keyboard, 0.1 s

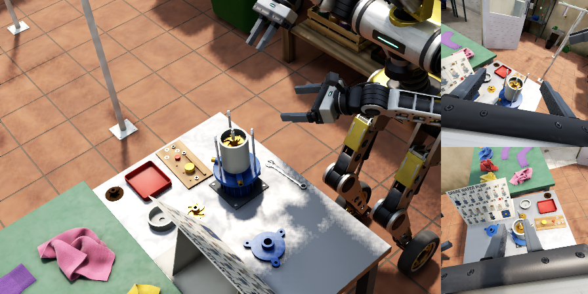R 4 934 1287, -59 64 -49, -64 0 77, 29. L 88 985 1094, -87 31 38, 40 0 91, 96. Base. Camera 1438, -7 71 70, 100 10 0

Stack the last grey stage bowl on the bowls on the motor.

B 14 0 0.0
